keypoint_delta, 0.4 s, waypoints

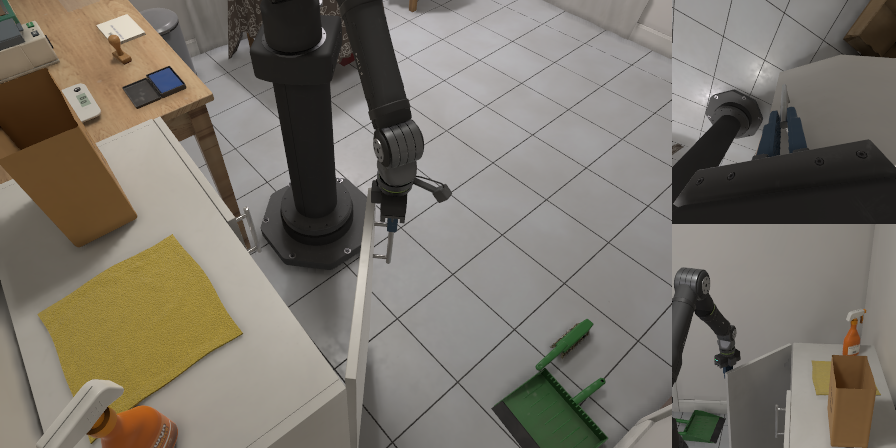R 89 747 558, 2 100 0, -15 0 -99, 12. Camera 1490, -3 80 60, 100 4 0

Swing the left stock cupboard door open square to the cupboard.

R583501466522498478515498505
